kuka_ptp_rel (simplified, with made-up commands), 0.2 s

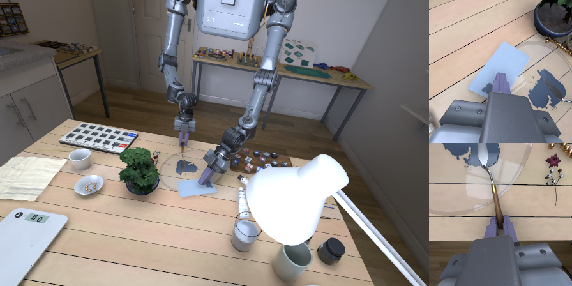R joints 9 8 -31 84 -34 -78 47, 439 -72 19, 17 0 -99, 30 -95 5, 16. L joints 28 0 -12 45 -26 -33 -4, 653 82 21, 50 -38 -77, -61 -79 -1, 0. Torso joints 521. Base. Camera 1187 164 616, -80 -9 -59, -21 97 13

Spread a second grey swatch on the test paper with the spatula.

R: PTP_REL {A1 1.25, A2 -0.01, A3 1.14, A4 -1.58, A5 -0.45, A6 -0.12, A7 -1.08}
R: GRIP(0.0)
L: PTP_REL {A1 -0.02, A2 0.05, A3 0.02, A4 0.05, A5 -0.05, A6 -0.02, A7 0.01}
L: GRIP(0.1)
